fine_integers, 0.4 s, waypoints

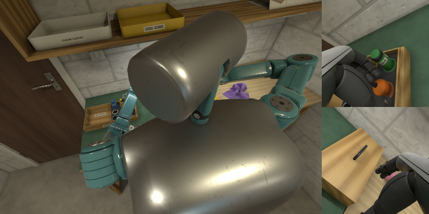R 430 -240 1004, 0 0 -100, 100 0 0, 96, tips 15 -12 123, 21 106 124, 4 106 125. L 613 189 860, 0 1 -100, -81 -59 -1, 41, tips 15 -18 124, 21 -75 125, 4 -75 125. Base. Camera -124 124 1609, 65 -14 -75, -27 -96 -6
42969,-23971,100406,22209,22202,2,9600,1503,-1202,12307,2121,10563,12425,405,10632,12533,61270,18863,86023,-27909,14214,116,4147,1522,-1847,12419,2115,-7490,12526,398,-7499,12537,0,0,0

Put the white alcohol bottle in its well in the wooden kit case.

42950,-23967,100410,22208,22202,4,9600,1500,-1198,12309,2123,10560,12426,403,10630,12534,58457,19186,89688,-27747,14595,67,4506,1523,-1648,12419,2115,-7690,12526,422,-7699,12538,-1,-10,-1
